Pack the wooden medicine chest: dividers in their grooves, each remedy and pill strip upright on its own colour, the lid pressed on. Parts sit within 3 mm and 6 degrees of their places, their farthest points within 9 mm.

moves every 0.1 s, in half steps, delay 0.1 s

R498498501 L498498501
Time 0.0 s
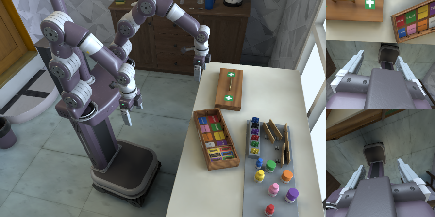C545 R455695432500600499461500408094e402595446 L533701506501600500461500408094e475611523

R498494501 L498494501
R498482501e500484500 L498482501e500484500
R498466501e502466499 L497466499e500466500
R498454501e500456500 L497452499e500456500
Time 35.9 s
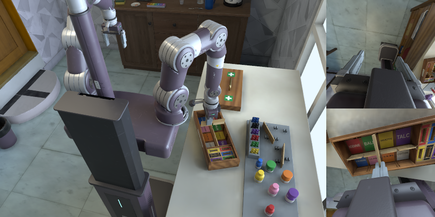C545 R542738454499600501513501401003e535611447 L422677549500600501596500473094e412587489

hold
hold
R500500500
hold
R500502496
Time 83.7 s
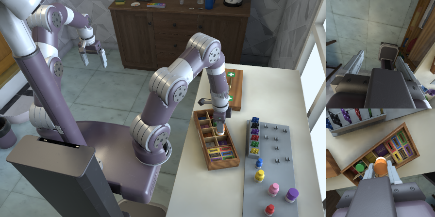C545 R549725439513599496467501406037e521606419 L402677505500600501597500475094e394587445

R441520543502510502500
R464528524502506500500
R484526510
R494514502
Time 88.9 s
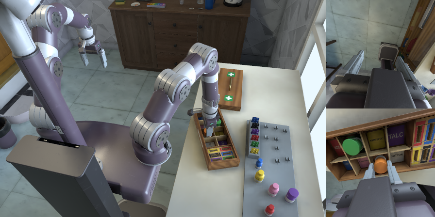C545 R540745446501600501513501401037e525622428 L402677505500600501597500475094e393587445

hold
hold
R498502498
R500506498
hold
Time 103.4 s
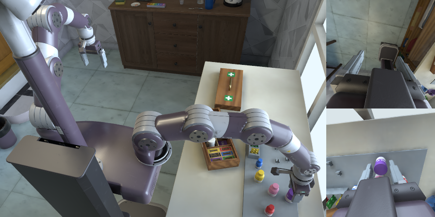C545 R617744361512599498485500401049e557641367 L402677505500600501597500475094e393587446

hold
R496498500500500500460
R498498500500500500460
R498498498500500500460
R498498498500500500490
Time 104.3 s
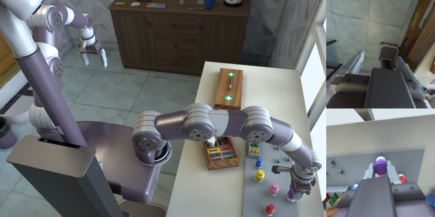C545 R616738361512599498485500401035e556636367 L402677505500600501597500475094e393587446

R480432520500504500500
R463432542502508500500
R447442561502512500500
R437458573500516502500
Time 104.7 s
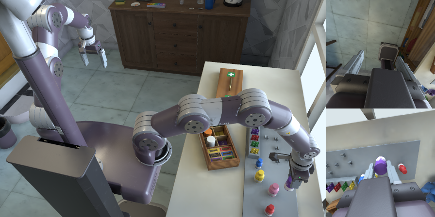C545 R610724370513599498479500402035e551620372 L402677505500600501597500475094e393587446

R431474581500516502500
R429486583500516502500
R429492583502516502500
R429496583502518500500
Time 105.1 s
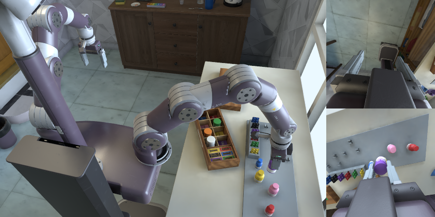C545 R595721388512599496467500406035e544610384 L402677505500600501597500475094e394587446

R429498583502518500500
R429498583502516502500
R427500583500516502500
R429500583500516500500
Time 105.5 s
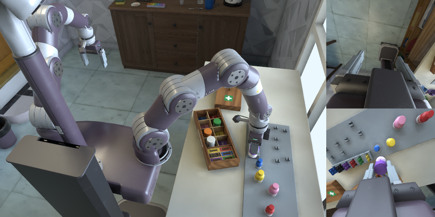C545 R580721406512599494455500411035e537606396 L402677505500600501597500475094e394587446

R429502585502516500500
R427506583502518502500
R431510579502516500500
R439516571502514500500
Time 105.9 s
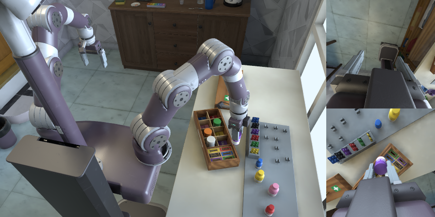C545 R565722425512599493444501417035e529606408 L402677505500600501597500475094e394587445

R453522553502510502500
R472528530500506502500e500520534 Le502502502
R486526514500504500500
R494516504
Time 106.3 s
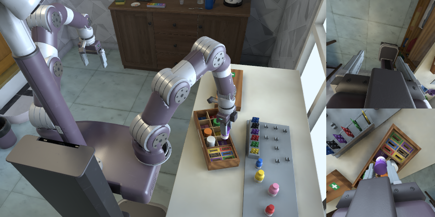C545 R559728433511599493439501420035e528609416 L402677505500600501597500475094e393587445

hold
R498498498
hold
hold
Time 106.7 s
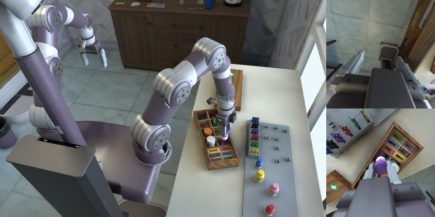C545 R558729433511599493439501421035e528610416 L402677505500600501597500475094e393587445

hold
R500514498500500502500
R502530496498500502500
R502540496
R498544498
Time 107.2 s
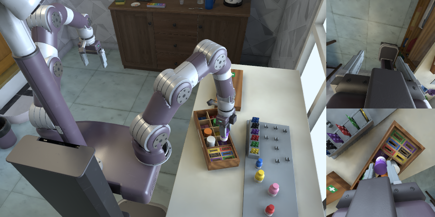C545 R559733433509599492439499421035e530615418 L402677505500600501597500475094e393587445

R498538498
R498526498500500500500
R496518498
R498514500
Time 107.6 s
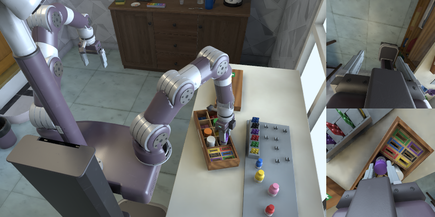C545 R559741433509599492439499421035e532621419 L402677505500600501597500475094e393587445

R498508498
hold
hold
R500498500500500500514
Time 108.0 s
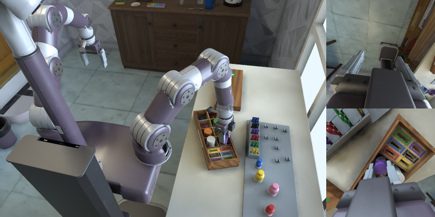C545 R559743433509599492439499421035e532622419 L402677505500600501597500475094e393587445

hold
hold
hold
R498494498
R498478498
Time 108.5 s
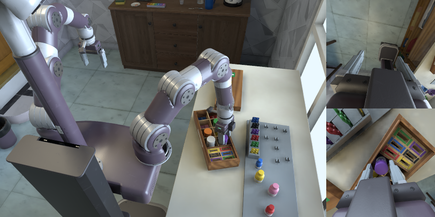C545 R559743433509599492439499421049e532622419 L402677505500600501597500475094e393587445

R500462496
R506448484502498500500
R516442470502496502500
R531448448502494504500
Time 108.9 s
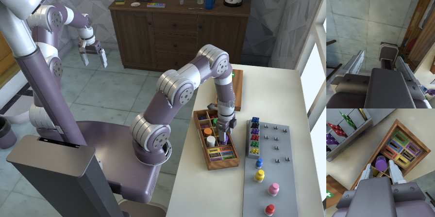C545 R560734431509599493440500420049e531613415 L402677505500600501597500475094e393587445

R543462429502490504500
R551476421504488504500
R553486417504488506500
R553494415502490504500
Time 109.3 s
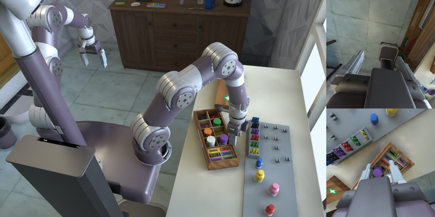C545 R570727415506600496447500415049e538609401 L402677505500600501597500475094e393587445

R553500415502490504500
R553502415502488504500
R551506415502488504500
R547514423502490504500
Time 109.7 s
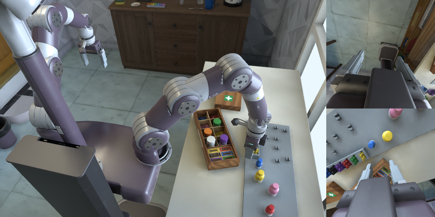C545 R582727397503600499454500411049e545612387 L402677505500600501597500475094e393587446

R539520434502492504500
R525526458500494502500
R510528480
R502520492
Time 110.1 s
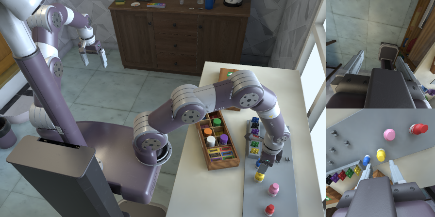C545 R590732385499600500459500409049e550619381 L402677505500600501597500475094e393587446

R498508498
hold
hold
hold
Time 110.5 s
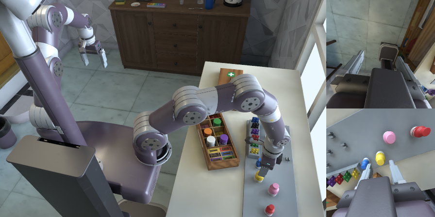C545 R590735384500600500459500409049e550620381 L402677505500600501597500475094e393587446

R498516500
R498532500
R500536498
R498530498
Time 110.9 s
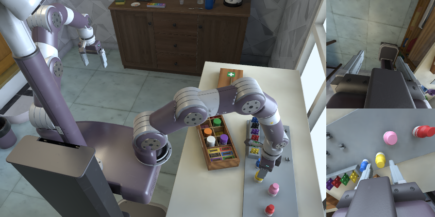C545 R590740384500600500459499409049e552625381 L402677505500600501597500475094e394587446

R498522498
R496516498
R498508498
R498502500
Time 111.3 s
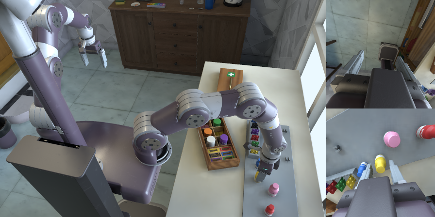C545 R590745384500600500459500409049e553628381 L402677505500600501597500475094e393587446

R498498500
hold
R498496498502500500460
R498498498502500500460
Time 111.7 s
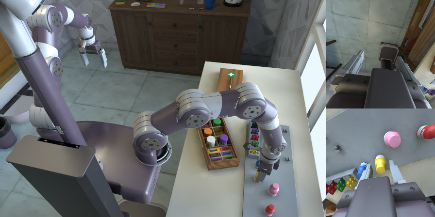C545 R590745384500600500459500409049e553628381 L402677505500600501597500475094e393587446

R498498498500498500460
R496498498500498500473
R496500500500500500500
R496484500
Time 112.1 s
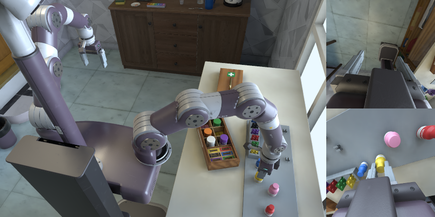C545 R590744384500600500459500409023e553628381 L402677505500600501597500475094e394587446

R494462504
R488440520
R476430538
R465436558
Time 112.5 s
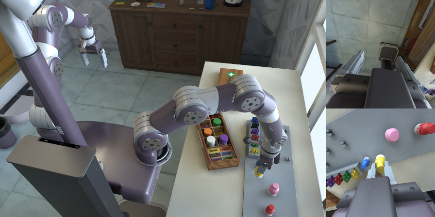C545 R588733389501600500459500409023e549618383 L402677505500600501597500475094e393587446

R457450573500498502500
R453464581
R451474587
R449482589
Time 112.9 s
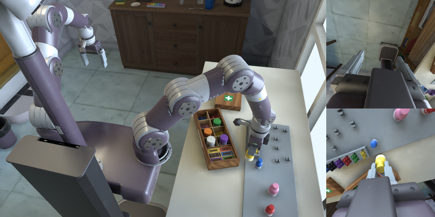C545 R580725404500600500460500408023e543611391 L402677505500600501597500475094e394587446

R449488589500498500500
R449492589
R449494591
R449498591
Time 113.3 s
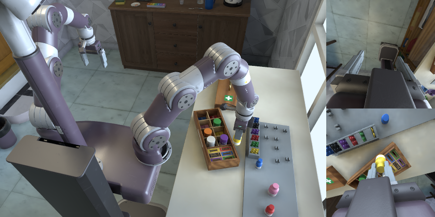C545 R567723427500600499461499408023e534608407 L402677505500600501597500475094e394587445

R451502589502498500500
R455508579
R461514568
R473522546
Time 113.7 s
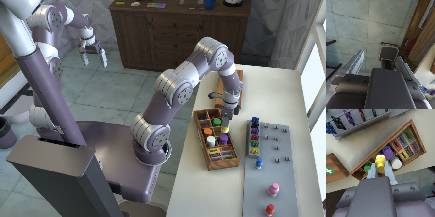C545 R558725444500600499461500408023e528611418 L402677505500600501597500475094e393587445

R486526524
R494520508
R498508500
R498502498
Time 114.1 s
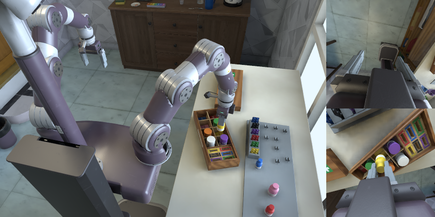C545 R556730448500600500462500408023e528614421 L402677505500600501597500475094e393587445

hold
hold
hold
R498512498
R500528498
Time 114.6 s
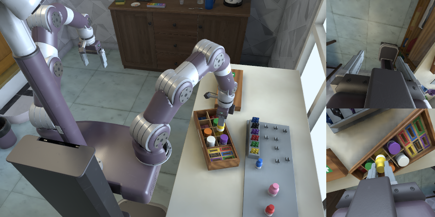C545 R556730448500600500462500408023e529615421 L402677505500600501597500475094e393587445

R500538500500498500500
R498542498
R498536498500500500500
R498528498
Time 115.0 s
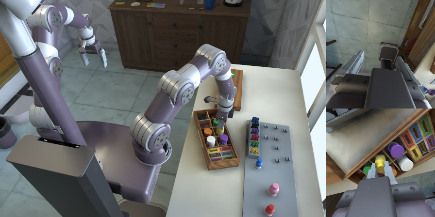C545 R556739448500600499462499407023e531623423 L402677505500600501597500475094e393587445

R498520498
R498514498
R498506500
hold
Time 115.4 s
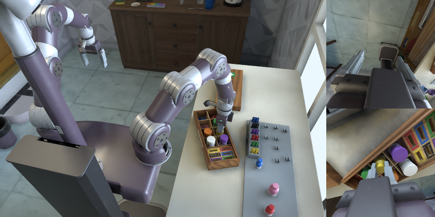C545 R556743448500600500462500408023e532625424 L402677505500600501597500475094e393587445

hold
R500500500
hold
hold
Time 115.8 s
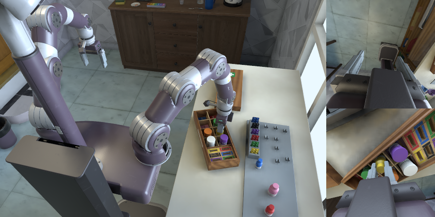C545 R556743448500600500462500407023e532625424 L402677505500600501597500475094e394587446

hold
R498498498
hold
hold
hold
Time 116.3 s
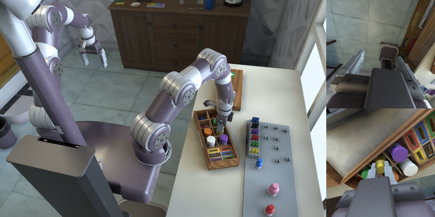C545 R556743448500600500462500407023e532625424 L402677505500600501597500475094e393587445

R500498498500500500513
hold
hold
hold
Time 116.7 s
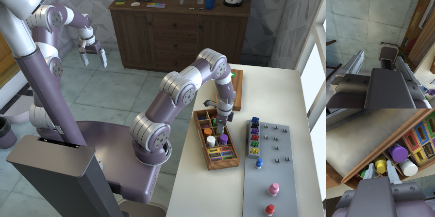C545 R557743448500600500462500407036e532625424 L402677505500600501597500475094e393587445

hold
R498488498
R496474498
R500458492
R506448482
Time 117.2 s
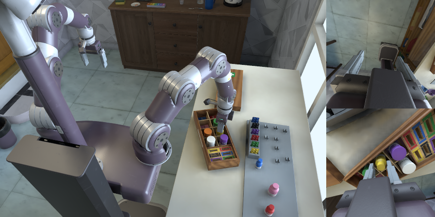C545 R557738447500600500462500407036e531621423 L402677505500600501597500475094e393587445

R520446462
R533454438
R541466421500502500500
R547478413
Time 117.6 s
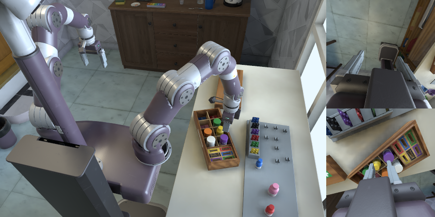C545 R563728435500600500461500408036e533612413 L402677505500600501597500475094e393587445

R549486411
R547492411
R547496409
R549498409
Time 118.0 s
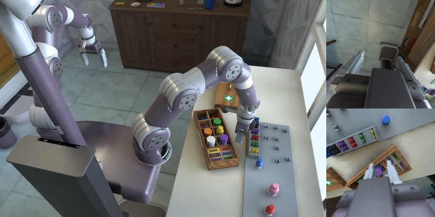C545 R574726416500600500461500408036e539611400 L402677505500600501597500475094e393587445

R549500409500502500500
R549500409
R549500409
R547502411
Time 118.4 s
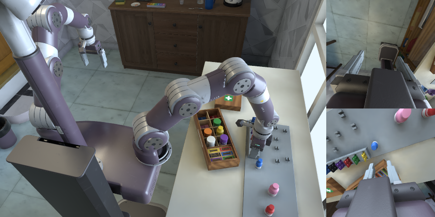C545 R585726396499600501460501408036e545613387 L402677505500600501597500475094e393587446

R549504411498502498500
R549506411
R545512417
R539518424
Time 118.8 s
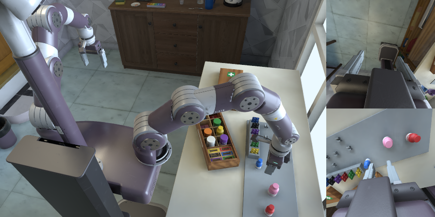C545 R596728377500600500460500409036e550619375 L402677505500600501597500475094e393587446

R527524444
R514528468
R506524486
R500512496
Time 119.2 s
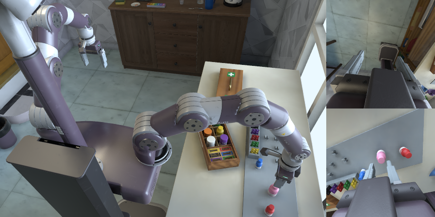C545 R600733369499600500460500409036e553625371 L402677505500600501597500475094e393587446

R498504498
hold
hold
R498500500
R496514498
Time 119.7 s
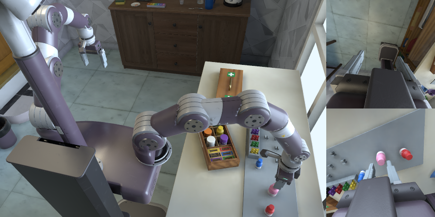C545 R601735369500600500460500409036e553627371 L402677505500600501597500475094e393587446

R496530498
R496534498
R498530498
R498522498
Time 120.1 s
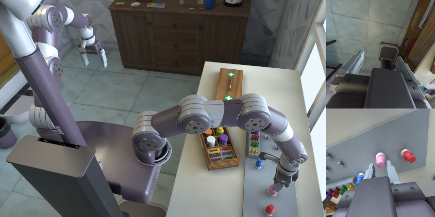C545 R600741369500600500460500409036e555632371 L402677505500600501597500475094e393587446

R498516498
R498508498
hold
hold
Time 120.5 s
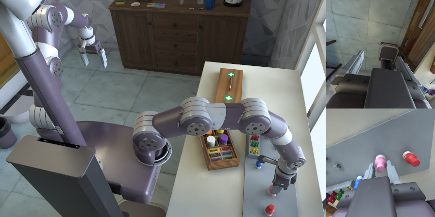C545 R600745368500600500460500409036e555634370 L402677505500600501597500475094e393587446

hold
R498498500500500500464
hold
hold
R496502500
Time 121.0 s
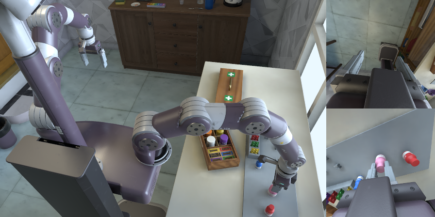C545 R600744368500600500460500409023e555634371 L402677505500600501597500475094e393587446

R496492500
R496472502
R490446512
R478428530
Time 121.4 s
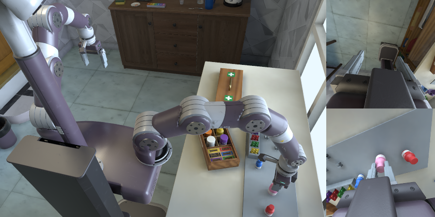C545 R600738370500600500460500409023e554628371 L403677505500600501597500475094e393587446

R461430550
R449444565
R443460577
R441474583
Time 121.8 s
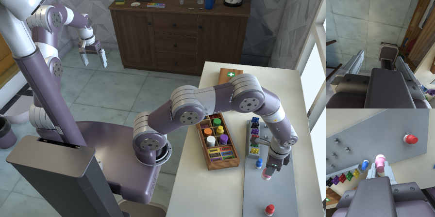C545 R590726384501600499460500409023e547614380 L402677505500600501597500475094e393587446

R439482587
R437488587502498500500
R437492587
R437494587
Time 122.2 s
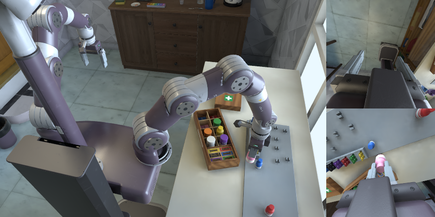C545 R577724403501600500460500408023e540608392 L402677505500600501597500475094e394587446

R437494589
R437494587
R437494587500498502500
R437494587
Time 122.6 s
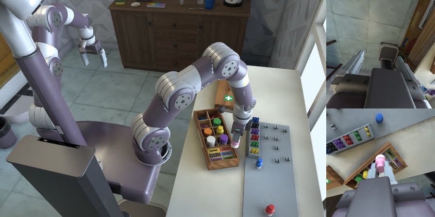C545 R564723422501600499461500408023e533606405 L402677505500600501597500475094e394587445

R437496587
R439496587
R439498587502498500500
R439500589
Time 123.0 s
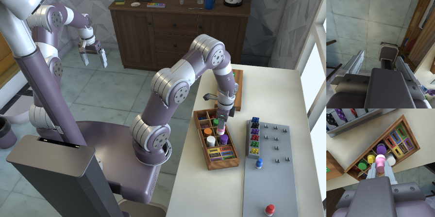C545 R551723442501600499462500408023e524606417 L402677505500600501597500475094e394587445

R441506583
R447512575
R461520558
R476528534
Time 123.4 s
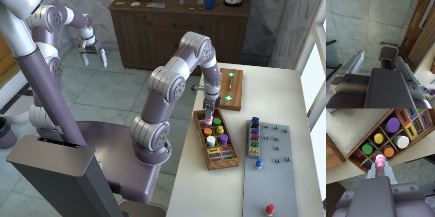C545 R540726458501600499462500408023e517610427 L402677505500600501597500475094e393587445

R488524514
R496514504
R498504500
R498500498
